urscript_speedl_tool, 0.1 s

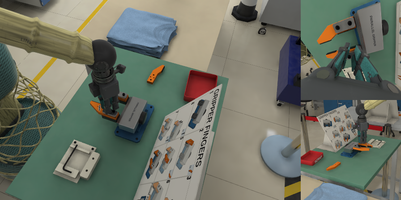R -127 686 474, -1 100 -1, 57 0 -82, 16. Camera 787, 2 81 59, 100 -2 0

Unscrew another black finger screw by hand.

speedl(in_tool([0.004, -0.016, 0.007, 0.00, 0.01, -0.64]), a=5)
rq_move(255)
